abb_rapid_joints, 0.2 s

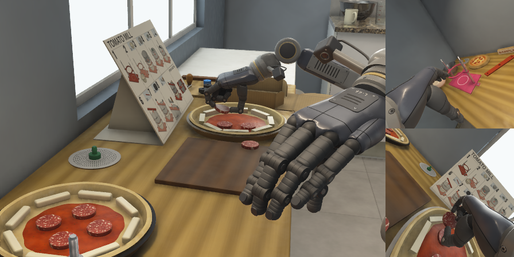R joints 35 35 -33 81 34 -58 -23, 638 -243 925, 30 2 -95, 89 35 28, 24, tips 16 20 106, 16 74 107, 6 44 70, -10 41 63, -21 40 57. L joints 28 25 14 134 164 97 -173, 355 485 1085, 28 29 -91, -44 -81 -39, 96, tips 15 12 123, 21 -106 124, 4 -106 125, -13 -107 122, -28 -104 102. Torso joints 605. Base. Camera 304 924 1322, 31 -88 -35, -94 -34 2
T_ROB_R: MoveAbsJ [34.8,35.0,-33.4,81.4,34.0,-58.4,-23.1], vmax, fine, tool0;
T_ROB_R: g_MoveTo 23.5;
T_ROB_R: Set_thumb [16.1,20.3,105.9];
T_ROB_R: Set_index [16.4,74.0,107.3];
T_ROB_R: Set_middle [6.2,43.6,70.1];
T_ROB_R: Set_ring [-9.6,40.5,62.8];
T_ROB_R: Set_little [-21.3,40.0,56.8];
T_ROB_L: MoveAbsJ [28.3,25.0,13.7,133.6,164.2,96.8,-172.7], vmax, fine, tool0;
T_ROB_L: g_MoveTo 96.0;
T_ROB_L: Set_thumb [15.0,12.0,123.1];
T_ROB_L: Set_index [21.1,-105.7,124.2];
T_ROB_L: Set_middle [4.0,-106.2,125.3];
T_ROB_L: Set_ring [-12.5,-106.9,121.5];
T_ROB_L: Set_little [-28.1,-104.4,102.2];
Set_torso [604.8];
Set_base [0.0,0.0,0.0];

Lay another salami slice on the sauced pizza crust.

T_ROB_R: MoveAbsJ [35.5,43.1,-31.4,71.3,37.5,-65.3,-23.9], vmax, fine, tool0;
T_ROB_R: g_MoveTo 21.9;
T_ROB_R: Set_thumb [16.1,21.3,105.7];
T_ROB_R: Set_index [16.4,72.7,107.0];
T_ROB_R: Set_middle [6.2,43.6,70.9];
T_ROB_R: Set_ring [-9.6,40.5,62.7];
T_ROB_R: Set_little [-21.0,40.0,56.7];
Set_base [-0.1,-0.1,0.0];
